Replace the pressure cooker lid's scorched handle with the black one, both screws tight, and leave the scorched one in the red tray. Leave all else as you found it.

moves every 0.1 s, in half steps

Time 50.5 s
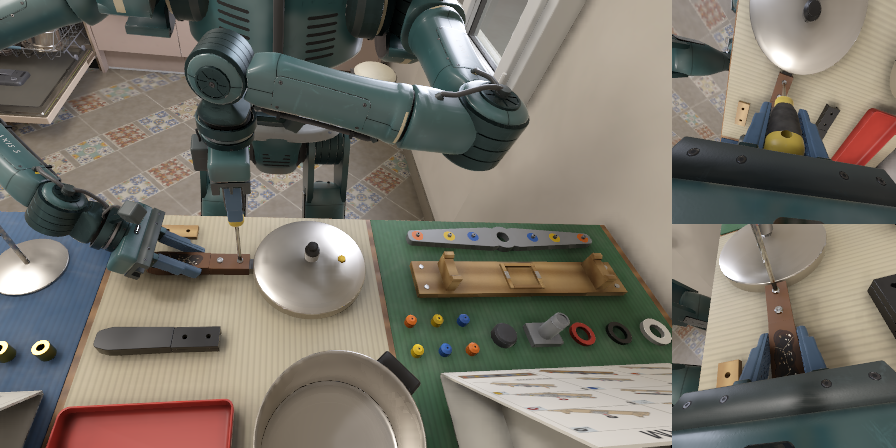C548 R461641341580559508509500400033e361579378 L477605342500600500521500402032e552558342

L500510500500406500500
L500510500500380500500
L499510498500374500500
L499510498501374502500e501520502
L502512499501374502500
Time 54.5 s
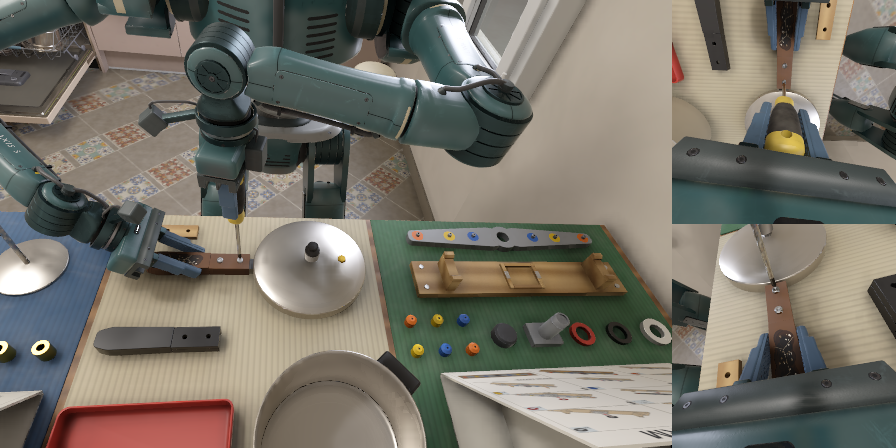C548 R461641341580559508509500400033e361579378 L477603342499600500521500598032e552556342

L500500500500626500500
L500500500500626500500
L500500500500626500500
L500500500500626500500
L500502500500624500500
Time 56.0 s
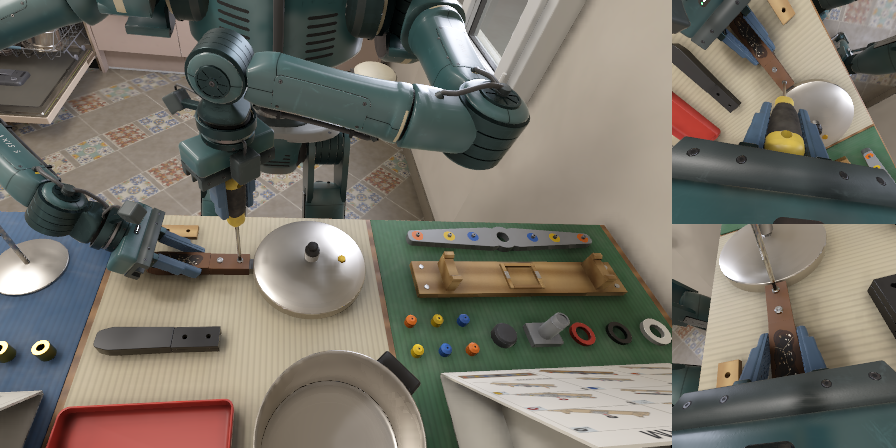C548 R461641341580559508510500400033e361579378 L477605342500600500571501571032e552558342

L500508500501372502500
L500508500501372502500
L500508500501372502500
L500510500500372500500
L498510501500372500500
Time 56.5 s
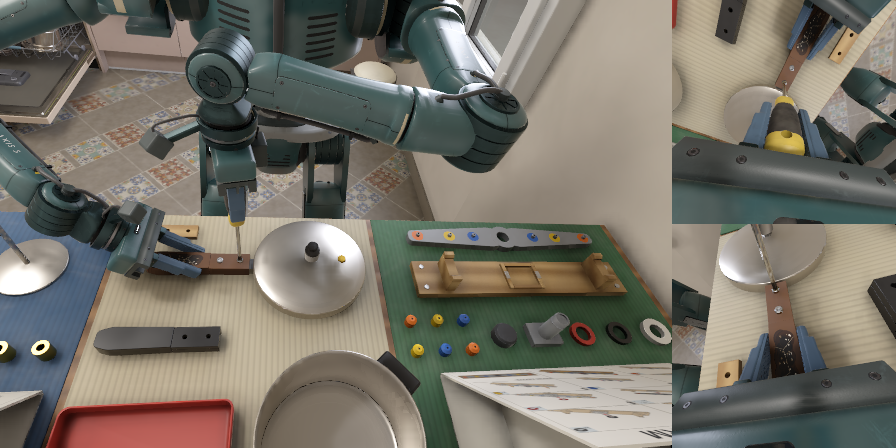C548 R461641341580559508510500400033e361579378 L477605342499600500467500595032e552559342

L498508501500370500500
L500508500501370502500
L500508500499372503500
L500508500498372501500
L498510501500372500500e496520502
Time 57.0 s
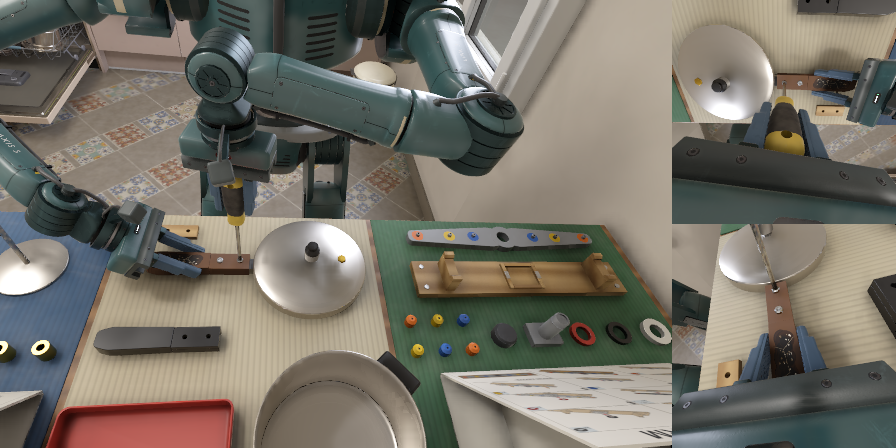C548 R461641341580559508510500400033e361579378 L477604342500600500401500511032e551560342

L499510498500372500500e500502500
L500510500500372500500e502486499
L500510500501372502500
L500508500498380501500
L500510500500420500500
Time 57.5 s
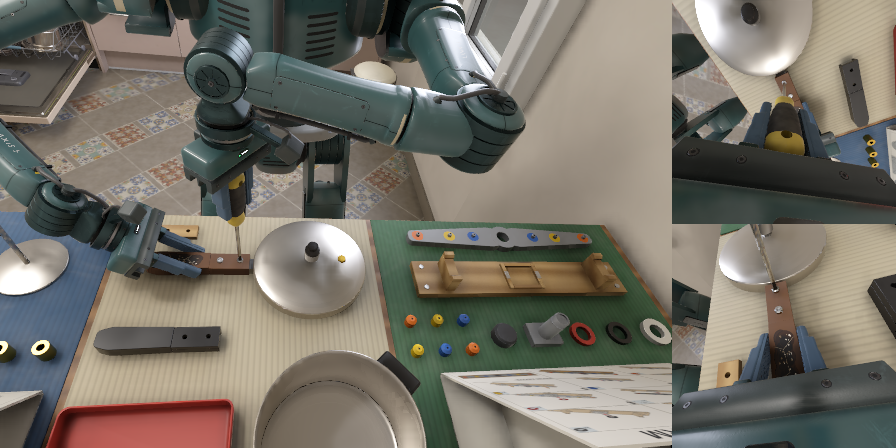C548 R461641341580559508510500400033e361579378 L477604342500600500455500411032e551559342

L499510498500466500500
hold
hold
L502498499500548500500
L502490499500598500500
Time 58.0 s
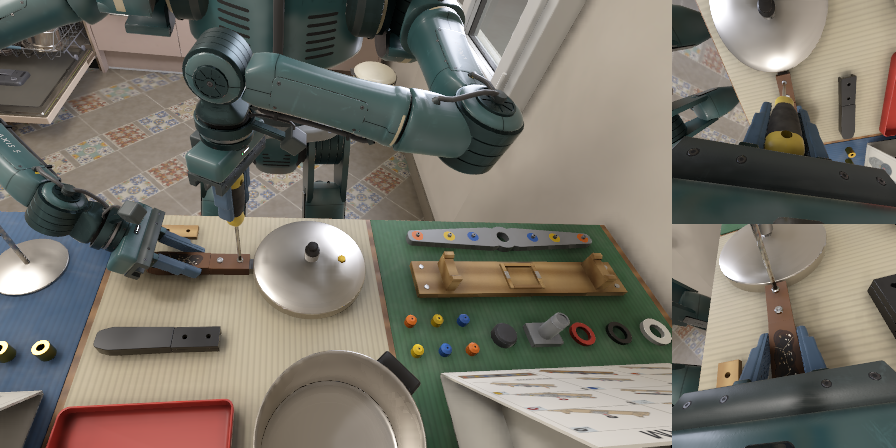C548 R461641341580559508510500400033e361579378 L477604342500600500457500410032e551559342

L500488500498624501500
L501492502498626501500
L500498500500626500500
L500500500499626498500
L500500500500626500500
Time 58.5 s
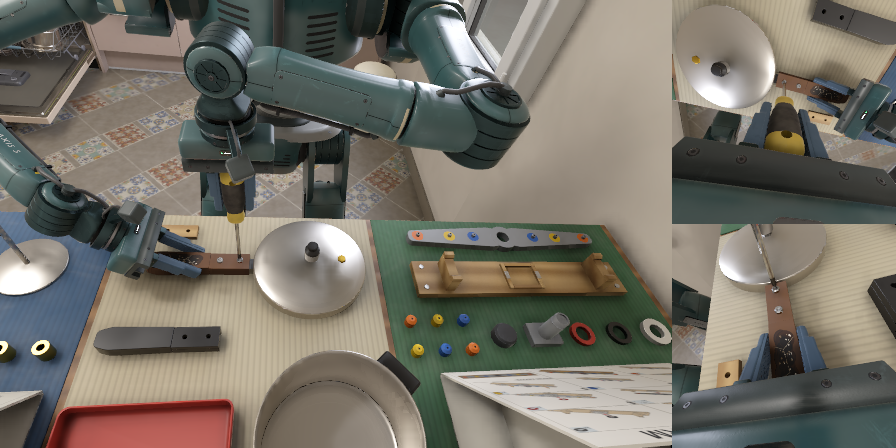C548 R461641341580559508510500400033e361579378 L477603342500600500400500499032e552557342

L500498500500626500500
L500500500500626500500
L500500500500624500500
L500500500500624500500
L500500500500626500500
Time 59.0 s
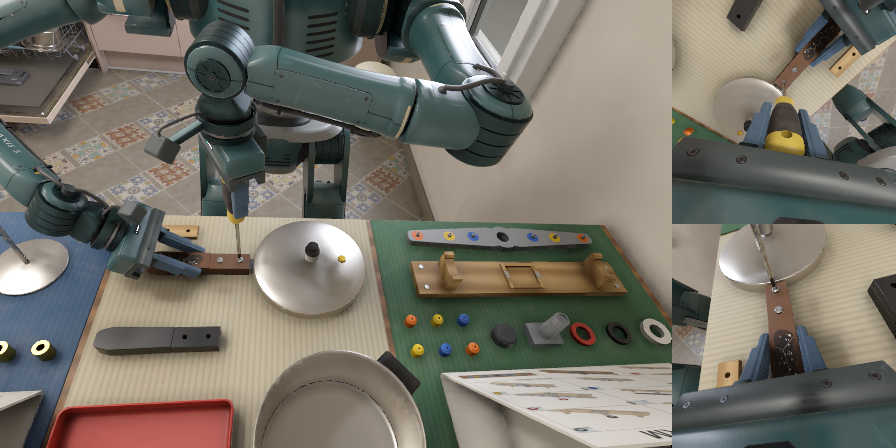C548 R461641341580559508510500400033e361579378 L477603342499600500455500589032e552556342

L500500500500626500500
L500500500500626500500
L500500500500626500500
L500500500500626500500
L500500500500626500500
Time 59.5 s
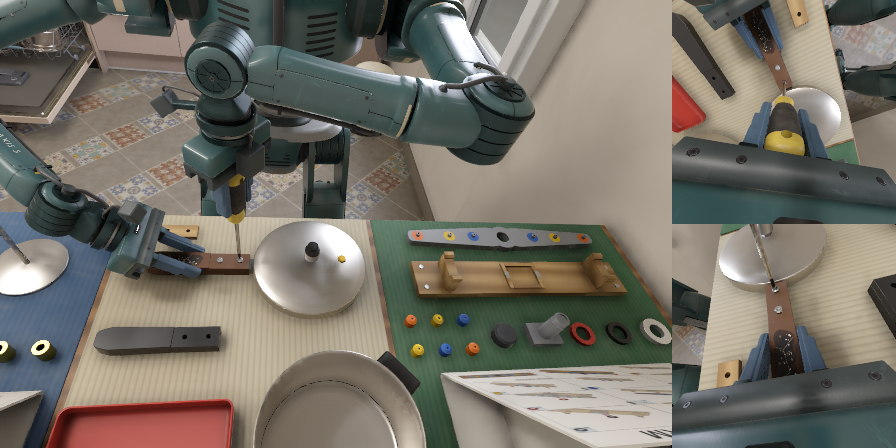C548 R461641341580559508510500400033e361579378 L477603342499600500561500579032e552555342

L499500498500626500500
L499498498499626498500
L500500500497626499500
L501510502500626500500
L500520500500610500500
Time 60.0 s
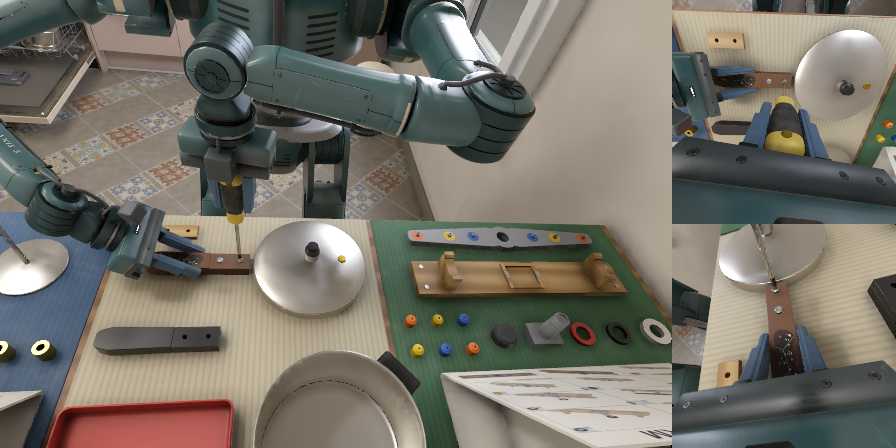C548 R461641341580559508510500400033e361579378 L477603342499600500599500490032e552555342

L500516500500526500500
L500508500500434500500
L500508500500384500500e500514500
L500508500501374502500
L500508500500372500500
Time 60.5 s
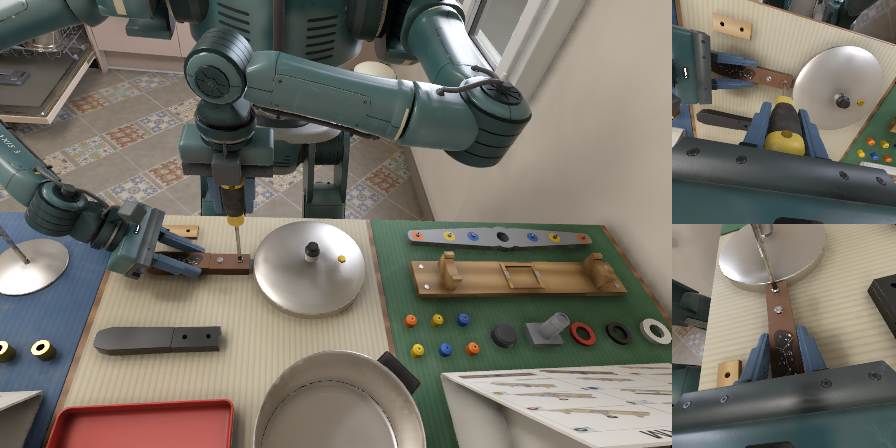C548 R461641341580559508510500400033e361580379 L477604342500600500598500522032e552557342

L500508500501372502500
L500508500501370502500
L500508500501372502500
L500508500500372500500
L500508500500372500500
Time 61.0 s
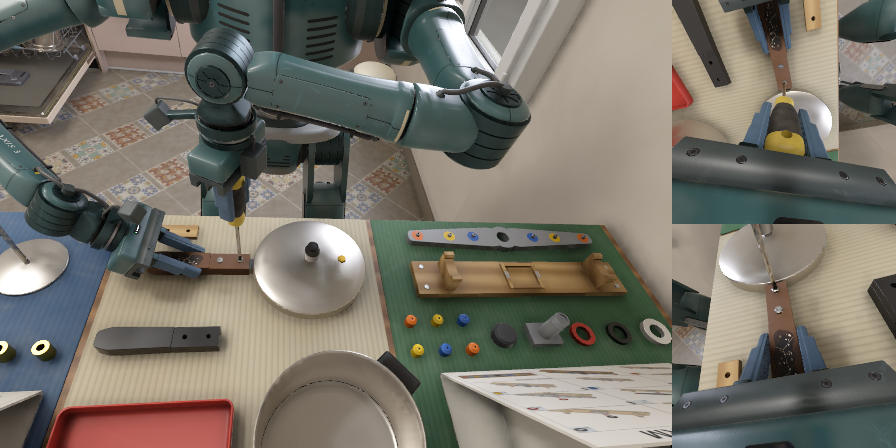C548 R461641341580559508510500400033e361580379 L477604342499600500533500594032e552557342

L500508500500372500500e503514501
L500508500498372501500e501520502
L501508502498370501500e501518502
L500508500500370500500e503512501
L500508500501372502500
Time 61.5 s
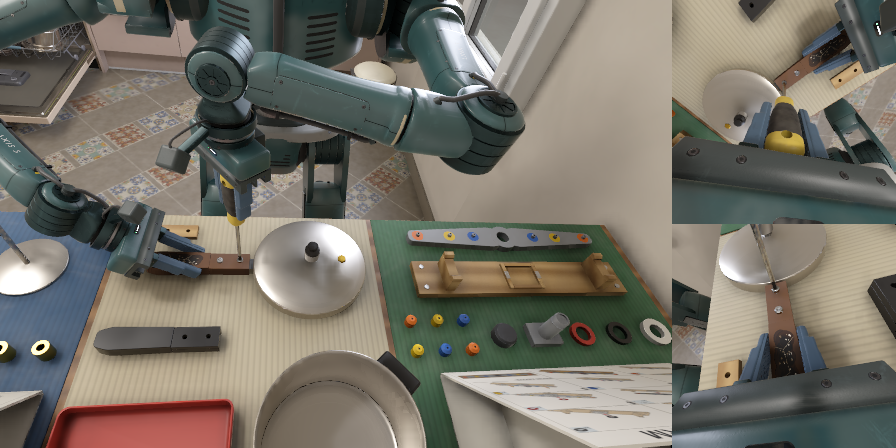C548 R461641341580559508510500400033e361579378 L477604342500600499429500571032e552560342

L500508500500372500500
L500508500500372500500
L500508500500370500500
L500508500500370500500
L500508500500372500500
